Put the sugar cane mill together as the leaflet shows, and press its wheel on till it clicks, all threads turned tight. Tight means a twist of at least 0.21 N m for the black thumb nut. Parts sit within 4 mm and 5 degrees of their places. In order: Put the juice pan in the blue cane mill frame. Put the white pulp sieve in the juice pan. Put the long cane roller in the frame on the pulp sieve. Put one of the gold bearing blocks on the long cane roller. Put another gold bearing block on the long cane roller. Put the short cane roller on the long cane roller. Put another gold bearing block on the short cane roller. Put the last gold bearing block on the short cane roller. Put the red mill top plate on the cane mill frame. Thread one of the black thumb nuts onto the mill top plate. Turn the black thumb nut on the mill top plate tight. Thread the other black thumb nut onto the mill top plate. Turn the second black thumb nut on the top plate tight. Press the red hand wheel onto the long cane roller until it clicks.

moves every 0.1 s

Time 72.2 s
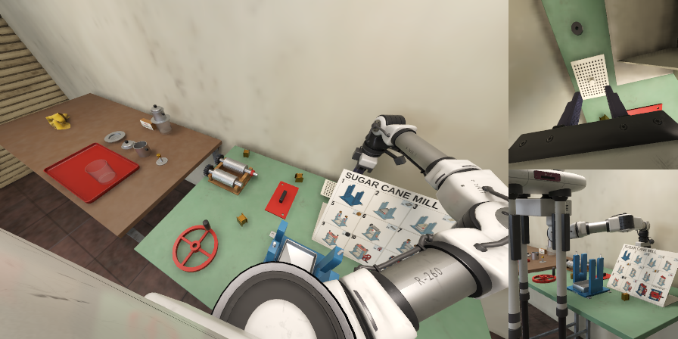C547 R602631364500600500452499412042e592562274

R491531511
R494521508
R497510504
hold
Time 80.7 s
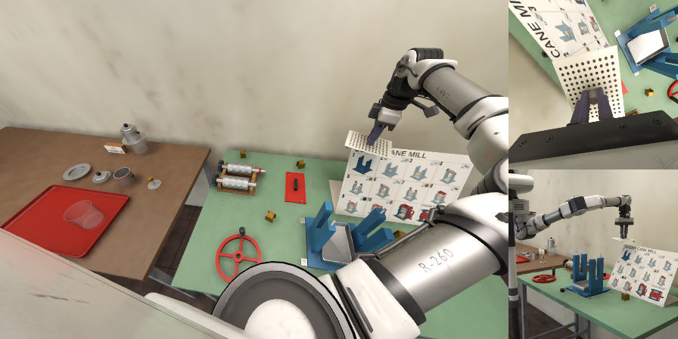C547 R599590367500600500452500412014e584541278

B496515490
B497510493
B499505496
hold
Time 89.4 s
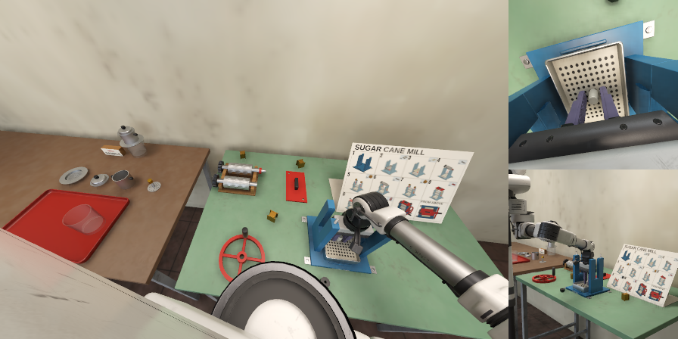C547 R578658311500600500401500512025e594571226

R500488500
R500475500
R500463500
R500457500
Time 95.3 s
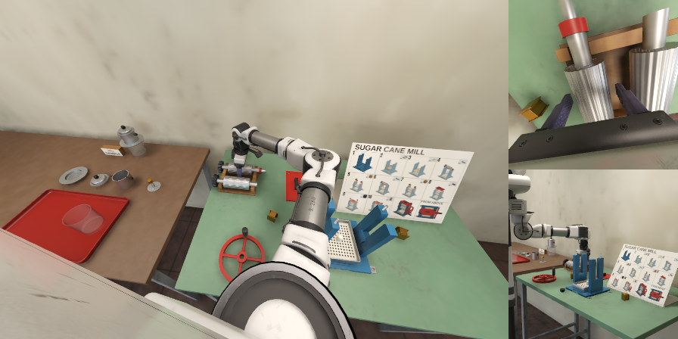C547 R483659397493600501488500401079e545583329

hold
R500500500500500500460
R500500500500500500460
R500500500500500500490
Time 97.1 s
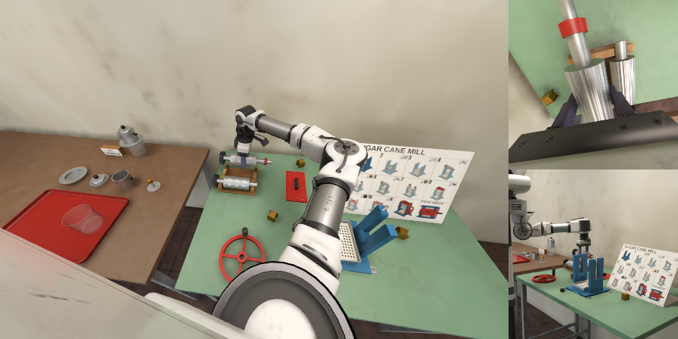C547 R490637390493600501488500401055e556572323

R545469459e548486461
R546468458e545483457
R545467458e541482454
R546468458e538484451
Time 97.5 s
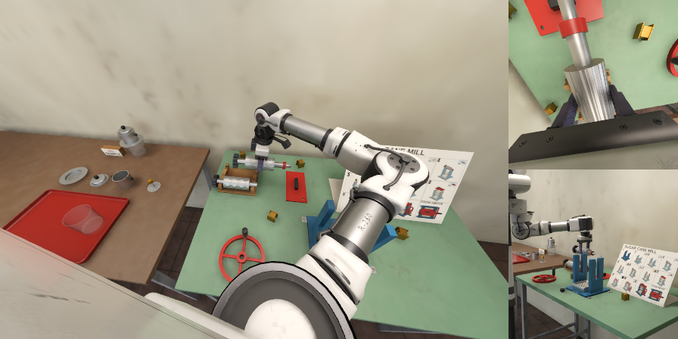C547 R509626374493600501488500401055e574566306

R546468458e534485449
R546467458e531486446
R545468457e527488444
R545468458e523488442
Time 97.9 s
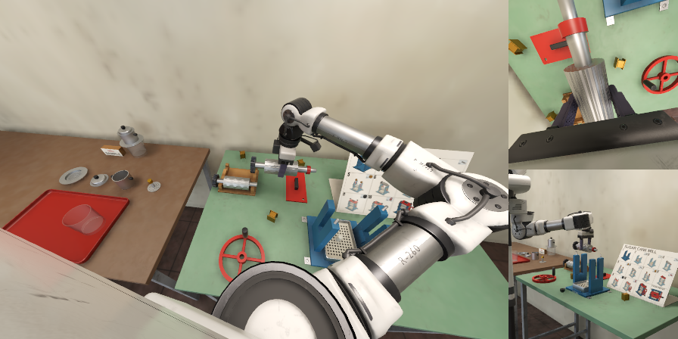C547 R527615357493600501488500401055e587561285

R546470458e520492440
R547472457e516494439
R548476456e513498436
R549480456e509501436
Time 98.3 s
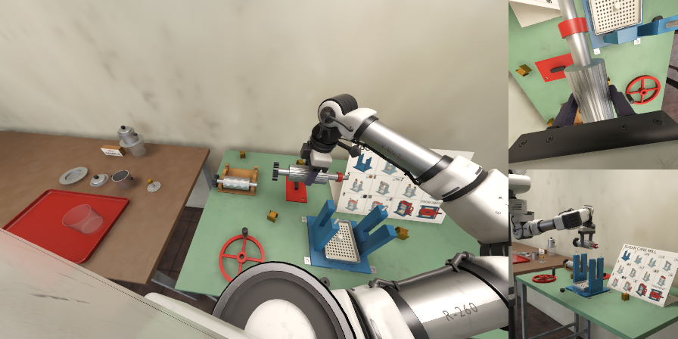C547 R546606340493600501488500401055e594558260

R549485455e505506437
R550489455e501508438
R548492455e497509442
R546495458500501501500e494508446
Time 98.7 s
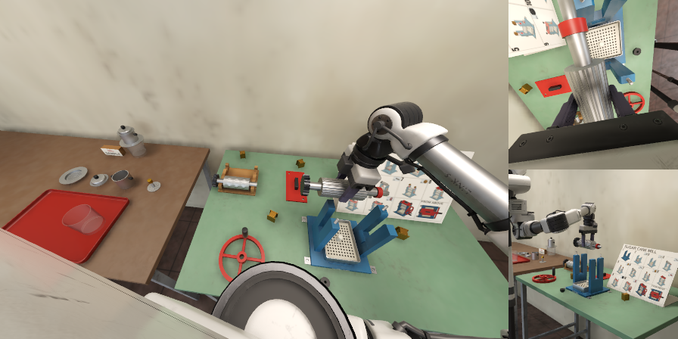C547 R566602322493600501488500401055e595561236

R537500466e491498454
R528505474e490492465
R516510485e494498480
R508512493e498505490
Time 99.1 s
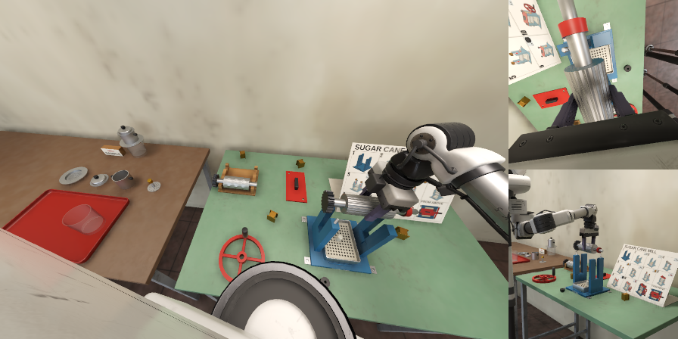C547 R578606311493600501487500401055e592561221

R502507498e500505497
R501500499500500501500e500501499
Re500499500
hold
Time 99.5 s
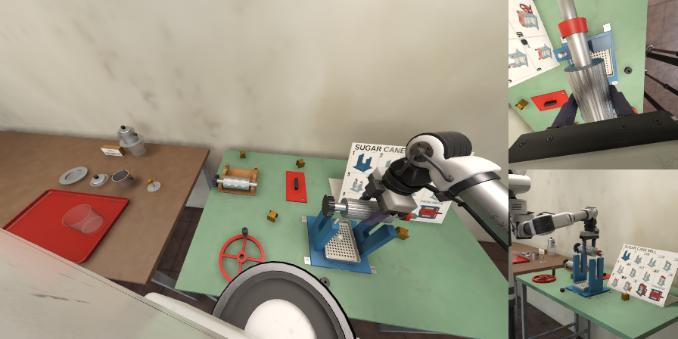C547 R579609311492600501487500401055e592563221

hold
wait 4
R499502500
R499509500
R499512499
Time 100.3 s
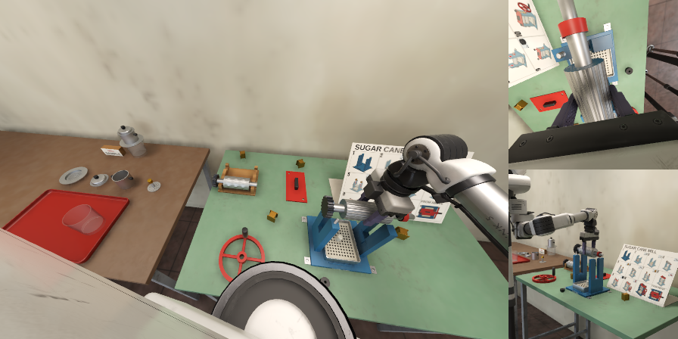C547 R578611311492600501487500401055e592564221

R499510499
R499509499
R499512500
R500520500
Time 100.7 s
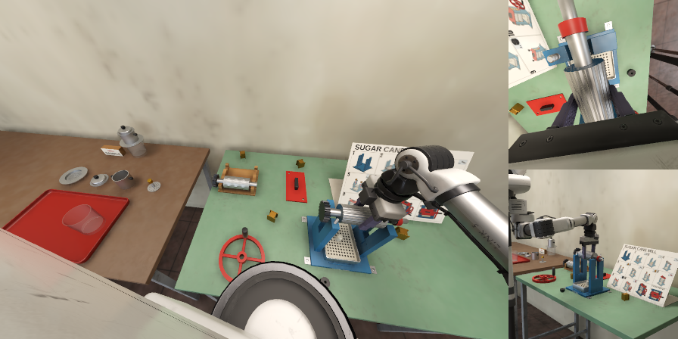C547 R578618311492600501487500401055e592567220

R500528500
R500533499
R499533499
R499531499
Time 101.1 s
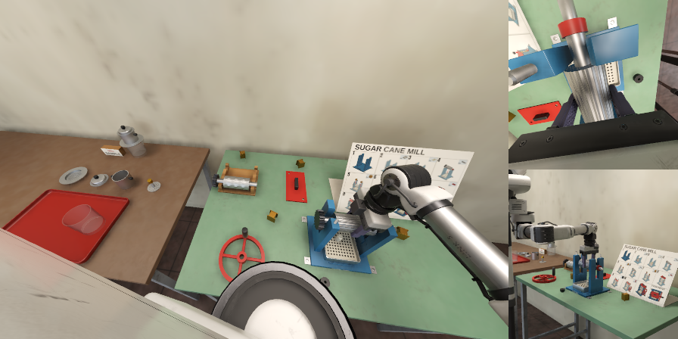C547 R578632311493600501487500401055e593574220

R499528500
R500520499
R500513500
R500508499
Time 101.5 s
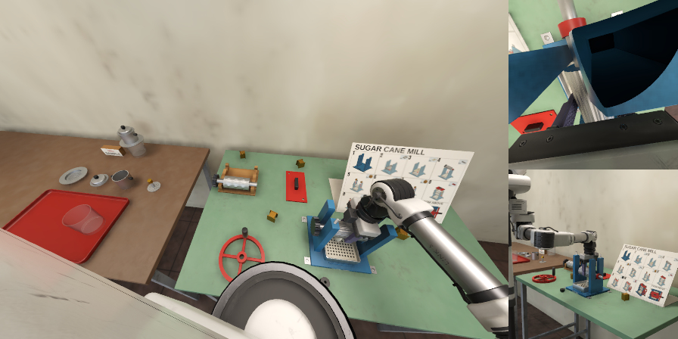C547 R578643311492600501487500401055e593580220

R499507499
R499502499
hold
hold
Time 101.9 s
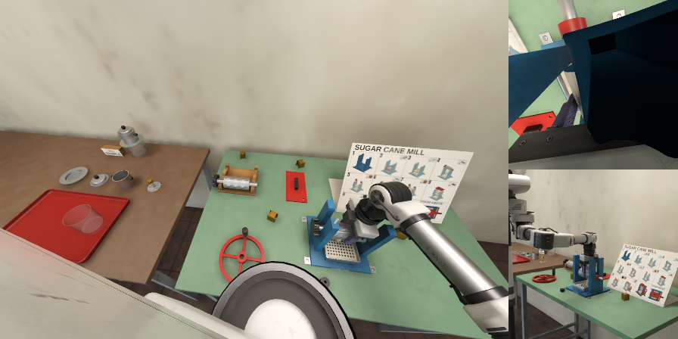C547 R578645311493600502487501401055e593581220

R500496500
hold
hold
R500496500501500500500
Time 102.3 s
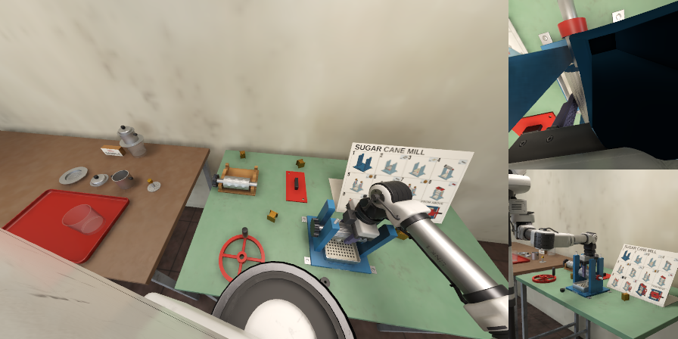C547 R578645311492600501487500401055e593580220

R500495500500500500500
hold
hold
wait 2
R500500499500500500517
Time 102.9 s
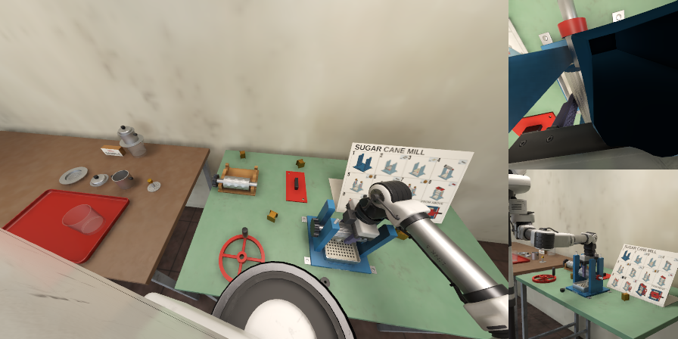C547 R578645311492600501487500401055e593580220

hold
hold
hold
R499500500
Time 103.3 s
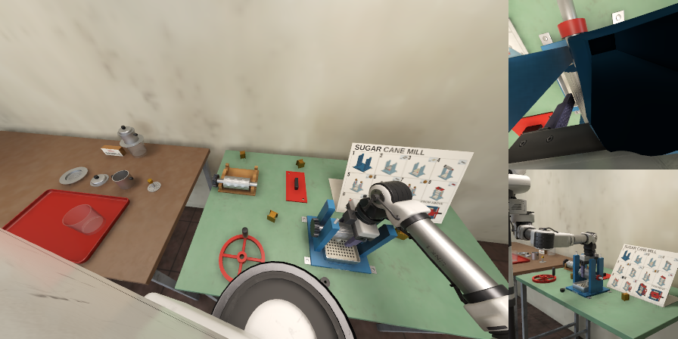C547 R579645311493600501487500401072e593580220

hold
hold
hold
hold
hold
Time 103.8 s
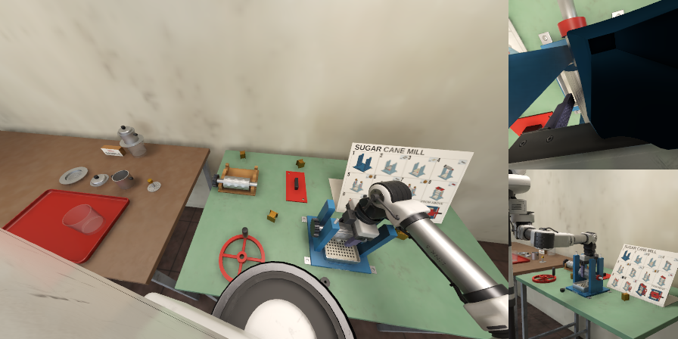C547 R578645311492600501487500401072e593580221

R500492500
R499481500
R500467500
R500458499
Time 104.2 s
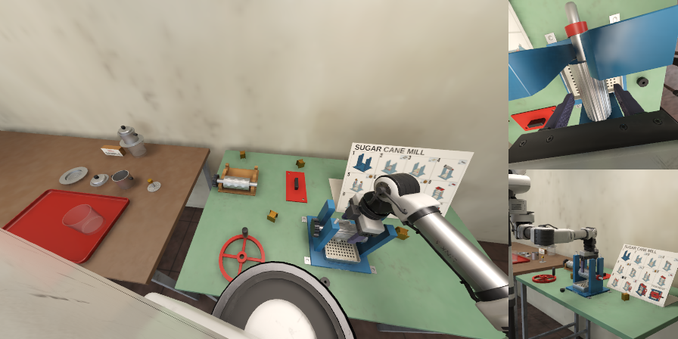C547 R578638311493600501487500401072e593576220

R500453500
R500453500
R500453500
R497455499
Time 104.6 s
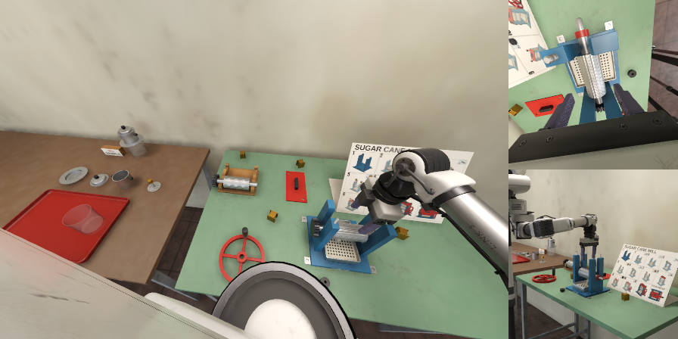C547 R578616311493600501487500401072e592567220

R489463498500501500500
R479474496500502500486
R463486492500504500500
R450495490500506499500
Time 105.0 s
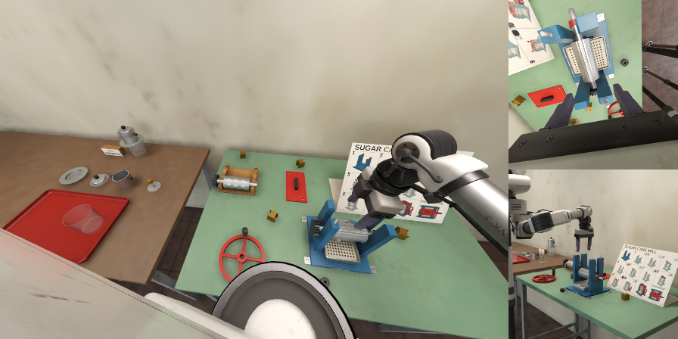C547 R567607308493600501483500401064e591560220

R439502490500508499500
R436507494500508499500
R438517504499509499500
R444527515499509499500
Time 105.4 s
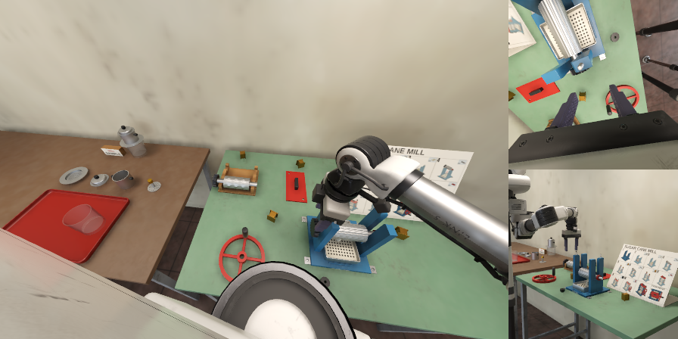C547 R543611308496600501472500404058e591554227

R454537527499509499500
R463543536500509499500
R470546541500508499500
R472547542500508499500
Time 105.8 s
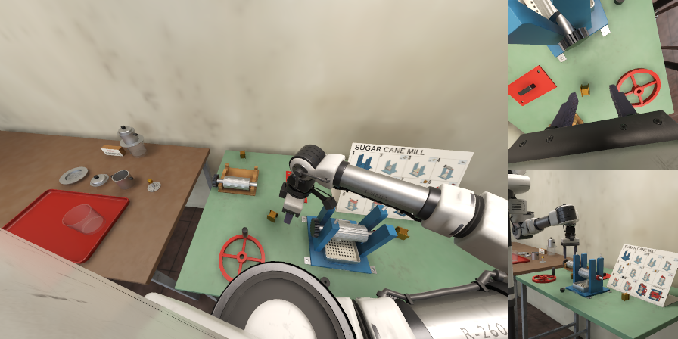C547 R528628321498600500461499408058e593552255

R475545540500507499500
R478540536500506499500
R484530528501505499500
R489521519501504499500
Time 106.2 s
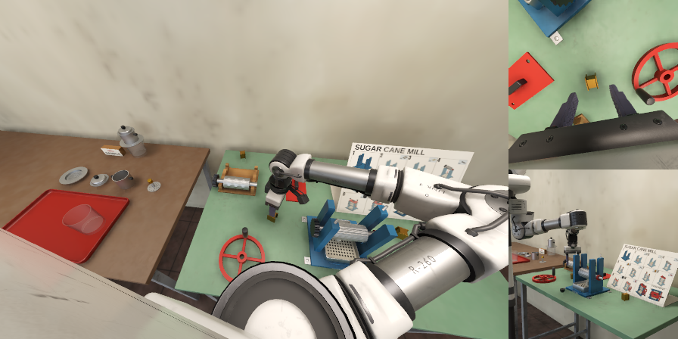C547 R520643334500600500453500412058e589559279

R495511510
hold
R500501501
hold
hold
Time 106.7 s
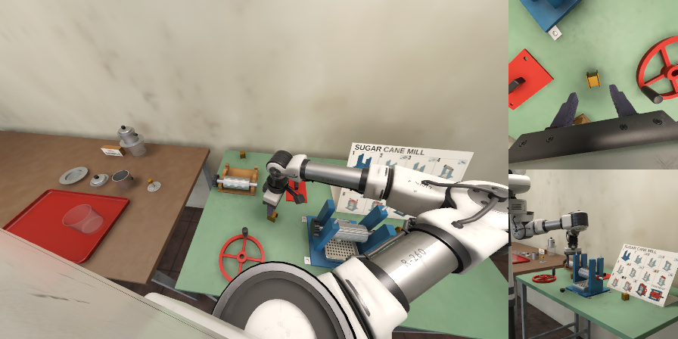C547 R519644336500600500452500412058e588560283

hold
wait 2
R500511499
R501524499
R501533499499501500500
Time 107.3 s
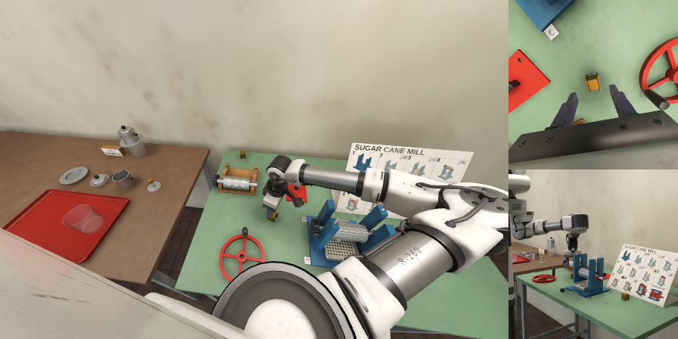C547 R519651335500600500452500412058e588563283

R501533500
R500529500500501500500
R500523500
R500513500
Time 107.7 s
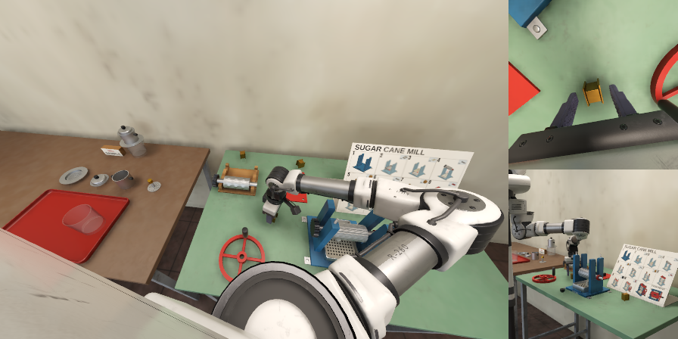C547 R519662335500600500451500413058e588569286

hold
hold
R500500500500500500460
R500500500500500500460
R500500500500500500460
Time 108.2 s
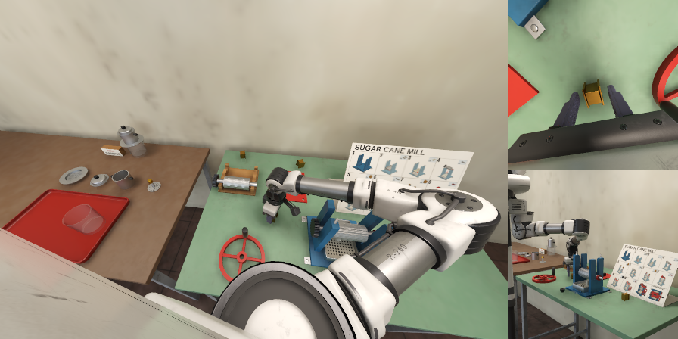C547 R519662335500600500451500413044e588570286

R500500500500500500460
R500500500500500500463
hold
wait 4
R500488499500499500500
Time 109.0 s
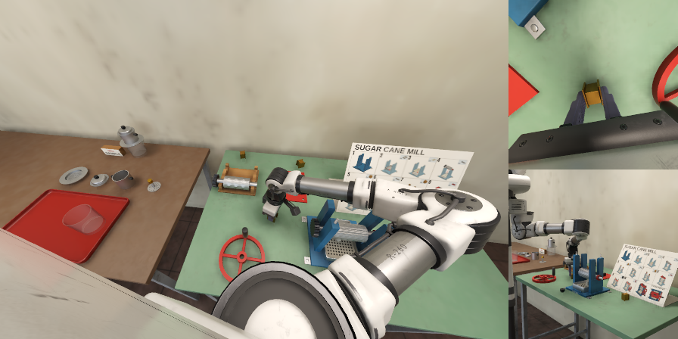C547 R519662335500600500451500413029e588570286

R501475499500497500500e504487491
R505462497500491500500
R509457495500484500500
R514453492500474500500
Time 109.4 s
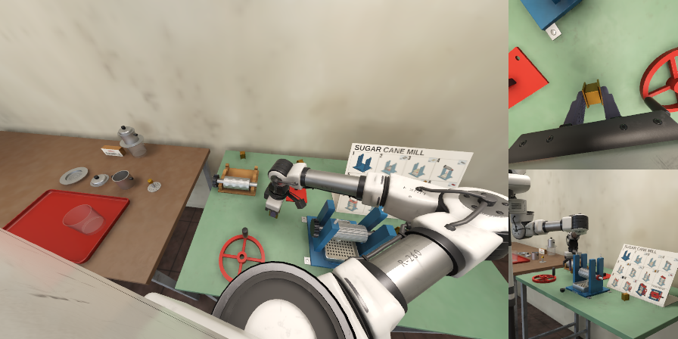C547 R521649334500600500462500408029e589563281

R518451490500466500500
R521449489500461500500e506478461
R521449489499460500500e505484463
R521450489499461500500
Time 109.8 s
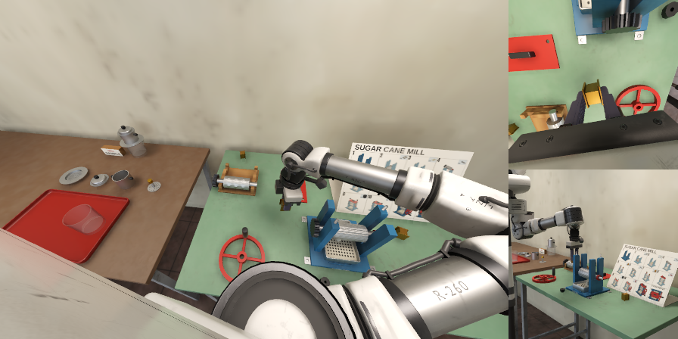C547 R529629330500600500512500401029e592553266

R521450489499461500500
R520450488500461500500
R521451488500460500500
R525456486500460500500
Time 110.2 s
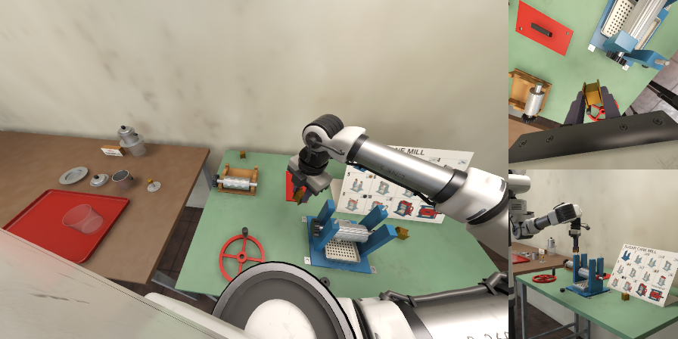C547 R536611326500600500556500417029e593550253

R530463484499460500500
R536476480499461500500
R539489478500463500500e500511461
R536500480500469499500e498507462
